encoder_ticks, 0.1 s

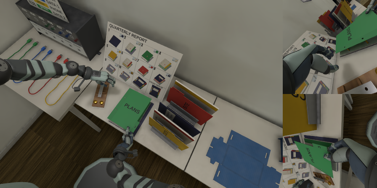R joints 46 17 50 92 -55 60 44, 415 1 58, 87 49 -2, 12 -25 -96, 0, tips 13 35 105, 20 45 105, 7 43 105, -8 36 47. L joints 80 36 34 61 -30 -27 -86, 564 206 97, 14 -27 -95, -46 83 -31, 30, tips 12 -18 104, 20 -61 105, 5 -61 105, -9 -34 55. Torso joints 833. Base. Camera 306 -150 841, 36 22 -91, 48 -88 -2
2571,2239,2620,3097,1422,2728,2548,0,13,35,105,20,45,105,7,43,105,-8,36,47,2958,2458,2430,2744,1705,1739,1064,30,12,-18,104,20,-61,105,5,-61,105,-9,-34,55,833,0,0,2048

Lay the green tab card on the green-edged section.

2571,2245,2631,3103,1450,2736,2555,0,13,52,97,18,38,102,5,34,101,-8,36,47,2958,2458,2430,2744,1705,1739,1064,31,12,-18,105,20,-60,105,5,-61,105,-9,-34,55,833,0,0,2048
